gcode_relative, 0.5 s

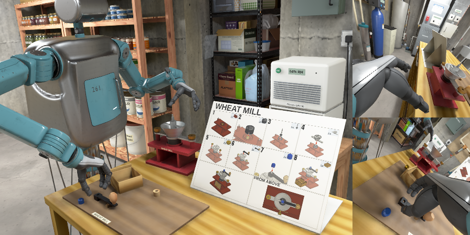R 340 -359 50, 2 4 -100, 30 95 5, 36, tips 15 21 125, 24 72 125, 7 73 126. L 388 215 167, 4 -82 -57, -99 -12 9, 96, tips 15 12 123, 21 -106 124, 4 -106 125. Base. Camera 1002 -1079 550, -43 85 -29, 90 43 -7

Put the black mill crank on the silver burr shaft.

T1 G91 G1 X-0.4 Y2.5 Z-22.2 A0.1 B0.5 C0.0 S36.2
